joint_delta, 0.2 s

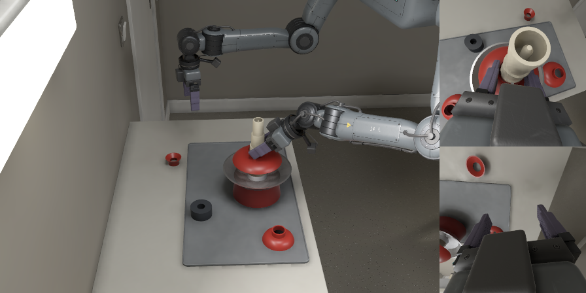R joints 19 3 10 76 -5 -95 -6, 537 -332 1041, 0 0 -100, 0 -100 0, 94. L joints 18 34 -70 105 2 -40 41, 415 4 1039, 56 -46 -69, -62 -78 1, 51. Torso joints 715. Base. Camera 850 1208 1918, -21 -80 -56, -96 27 -2

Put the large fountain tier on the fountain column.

L496492495475512519491490 B500500500
